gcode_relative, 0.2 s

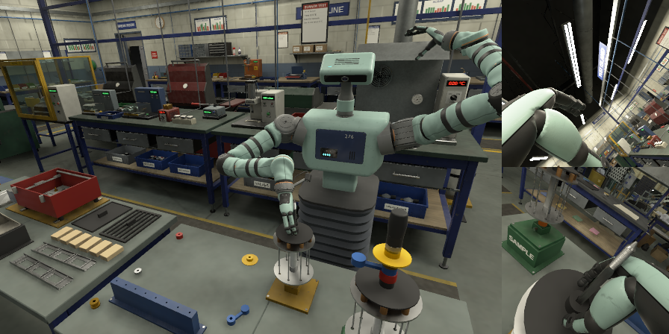R 446 -64 273, -4 27 -96, 99 13 0, 39, tips 13 13 105, 20 65 106, 6 65 105. L -152 208 791, -39 -78 -50, 25 43 -87, 81, tips 13 10 103, 18 -89 104, 3 -90 105. Base. Camera 1185 167 812, -82 -42 -39, -44 90 -4

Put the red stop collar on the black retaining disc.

T1 G91 G1 X0.5 Y-6.4 Z14.1 A0.0 B0.0 C0.0 S39.6
